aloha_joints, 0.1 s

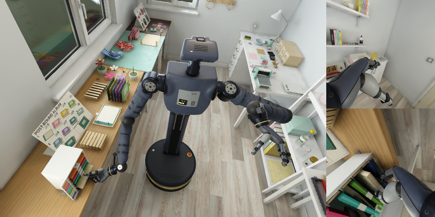R joints 11 27 -25 56 -46 -65 -71, 468 -569 72, 41 -87 29, 2 -31 -95, 17, tips 14 30 124, 23 63 125, 6 61 125, -10 43 56, -22 42 51. L joints 59 73 -29 141 37 -99 123, 493 330 596, 78 -23 -58, -41 -89 -20, 96, tips 15 12 123, 21 -106 124, 4 -106 125, -13 -107 122, -28 -104 102. Torso joints 815. Base. Camera 902 -132 1263, -68 -1 -74, -9 99 8
[1.024, 1.267, -0.508, 2.467, 0.648, -1.726, 2.145, 1.00, 0.015, 0.012, 0.123, 0.021, -0.106, 0.124, 0.004, -0.106, 0.125, -0.013, -0.107, 0.122, -0.028, -0.104, 0.102, 0.183, 0.473, -0.434, 0.974, -0.809, -1.140, -1.235, 0.17, 0.014, 0.030, 0.124, 0.023, 0.063, 0.125, 0.006, 0.061, 0.125, -0.010, 0.043, 0.056, -0.022, 0.042, 0.051, 0.815, 0.000, 0.000, 0.000]

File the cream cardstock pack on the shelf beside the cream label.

[1.024, 1.267, -0.508, 2.467, 0.649, -1.726, 2.146, 1.00, 0.015, 0.012, 0.123, 0.021, -0.106, 0.124, 0.004, -0.106, 0.125, -0.013, -0.107, 0.122, -0.028, -0.104, 0.102, 0.184, 0.472, -0.435, 0.973, -0.810, -1.141, -1.235, 0.19, 0.015, 0.030, 0.124, 0.023, 0.064, 0.125, 0.006, 0.064, 0.125, -0.010, 0.042, 0.058, -0.021, 0.040, 0.053, 0.815, 0.000, 0.000, 0.000]
